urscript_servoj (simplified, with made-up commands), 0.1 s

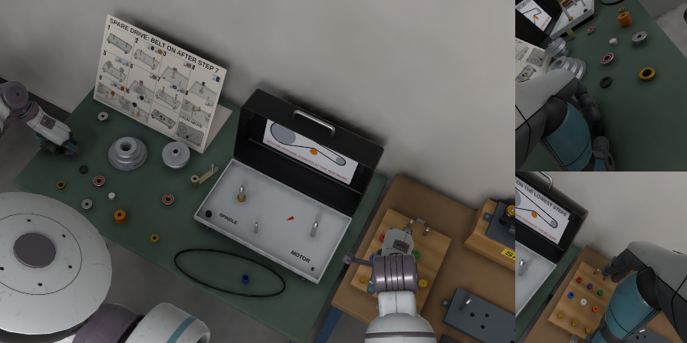R joints -7 74 18 125 61 -70 31, 520 -473 1116, 0 0 -100, 100 0 0, 119, tips 21 -14 152, 30 130 154, 6 130 155. L joints 15 59 -16 78 99 -73 -87, 508 550 800, 0 0 -100, -26 97 0, 15, tips 24 -33 133, 26 -84 135, 9 -54 92. Torso joints 566. Base. Camera -144 -411 2537, 45 20 -87, 48 -88 5
right: servoj([-0.1142, 1.2976, 0.3208, 2.1787, 1.0662, -1.2190, 0.5400])
right: rq_move(0)
right: set_thumb([0.021, -0.014, 0.152])
right: set_index([0.030, 0.130, 0.154])
right: set_middle([0.006, 0.130, 0.155])
left: servoj([0.2577, 1.0375, -0.2790, 1.3632, 1.7321, -1.2658, -1.5251])
left: rq_move(222)
left: set_thumb([0.024, -0.033, 0.133])
left: set_index([0.026, -0.084, 0.135])
left: set_middle([0.009, -0.054, 0.092])
set_torso([0.566])
set_base([0.000, 0.000, 0.0000])

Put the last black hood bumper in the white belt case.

right: servoj([-0.1088, 1.3036, 0.3121, 2.1785, 1.0662, -1.2165, 0.5454])
left: servoj([0.2621, 1.0244, -0.2846, 1.3453, 1.7253, -1.2638, -1.5385])
left: set_middle([0.009, -0.054, 0.093])
set_base([0.000, 0.000, 0.0002])
